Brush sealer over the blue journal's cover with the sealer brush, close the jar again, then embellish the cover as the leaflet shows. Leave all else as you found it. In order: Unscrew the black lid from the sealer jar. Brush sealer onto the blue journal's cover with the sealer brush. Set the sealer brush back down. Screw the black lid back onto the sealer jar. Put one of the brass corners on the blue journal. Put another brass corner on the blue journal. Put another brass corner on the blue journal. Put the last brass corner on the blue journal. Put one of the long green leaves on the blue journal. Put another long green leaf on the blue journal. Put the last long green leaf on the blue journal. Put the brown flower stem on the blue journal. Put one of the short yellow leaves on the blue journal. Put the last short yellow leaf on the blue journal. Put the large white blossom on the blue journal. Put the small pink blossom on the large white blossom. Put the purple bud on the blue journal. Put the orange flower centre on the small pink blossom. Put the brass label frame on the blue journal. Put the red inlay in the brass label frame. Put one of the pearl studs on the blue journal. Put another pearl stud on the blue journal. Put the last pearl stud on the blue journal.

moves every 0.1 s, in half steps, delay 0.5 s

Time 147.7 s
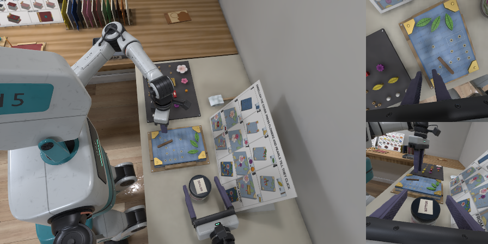C561 R519699301474531591596500528105e481670190 L485710365500600499471500404028e438647424

L498514560503572499500e470522520
L499526543503552499500e476518516
L499534522500528500500
L501530507
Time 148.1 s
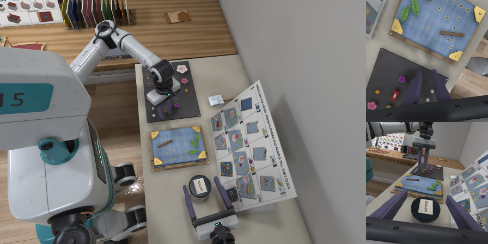C561 R519699301474531591596500528105e481670190 L485710384500600499412499452028e428651431

L499516502
L500504500
hold
hold
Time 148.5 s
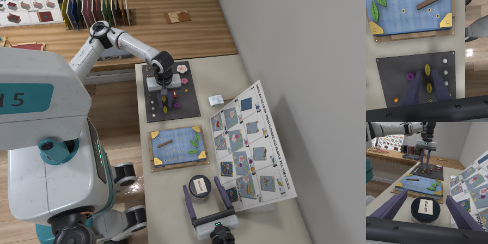C561 R519699301474531591596500528105e481670190 L484715392500600499402500482028e423655435

L498508499500502500500
L496516500500504500500
L497518501
L500514500500500500483
L500508500
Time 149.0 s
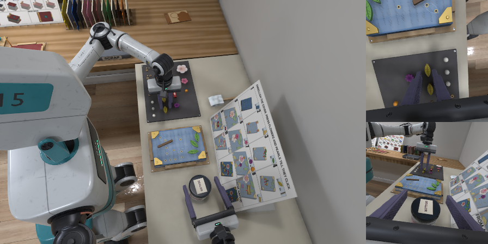C561 R519699301474531591596500528105e481670190 L484717392500600500401500483028e423656435

hold
hold
L500496500
L500478500500500500494
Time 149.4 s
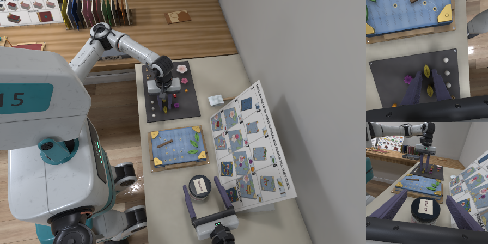C561 R519699301474531591596500528105e481670190 L484720392500600500401500484028e423657435

L500458496500498500500
L499450478502486501500
L498456454502468501500
L495474421500448500500
